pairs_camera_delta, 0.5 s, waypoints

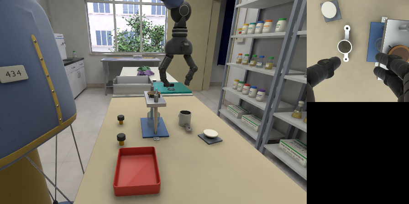R 101 -89 699, 0 94 35, -99 4 -12, 66, tips 0 -45 176, 15 43 178, -15 43 178. Base. Camera 368, 2 -94 -34

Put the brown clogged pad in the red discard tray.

position x=-92 y=+8 z=-19 rotation rx=-0.2 ry=-0.2 rz=+0.6 grip=+1 index index_x=+0 index_y=+0 index_z=+0 middle middle_x=+0 middle_y=+0 middle_z=+0 | base forward=+0 left=+0 turn_left=+0.0
